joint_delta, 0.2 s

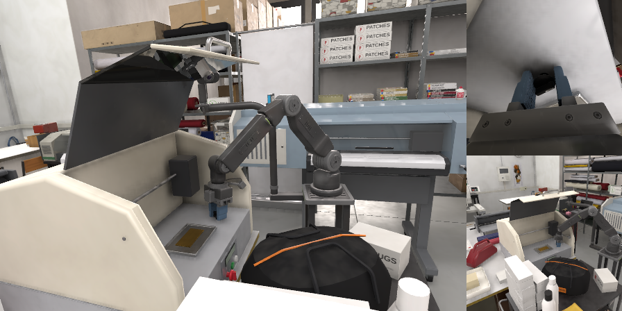R joints 51 36 92 2 47 166, 279 -413 17, 9 -6 -99, 62 78 1, 31. Camera 1161 -192 461, -95 -16 -25, -15 99 -6

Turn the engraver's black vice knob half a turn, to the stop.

R496499502489494539513
